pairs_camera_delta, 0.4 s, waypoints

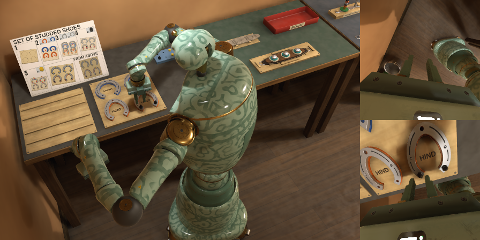R -193 -98 1686, 0 64 77, 95 -24 20, 26. L -321 223 1352, 1 64 77, 71 -54 44, 35. Base. Camera 1303, -1 -64 -77

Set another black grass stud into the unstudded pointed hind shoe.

R: position x=-2 y=+1 z=+0 rotation rx=+0.0 ry=-0.1 rz=-0.4 | L: position x=-2 y=+1 z=+1 rotation rx=-0.1 ry=-0.3 rz=-0.4 | base forward=+36 left=+46 turn_left=-7.4
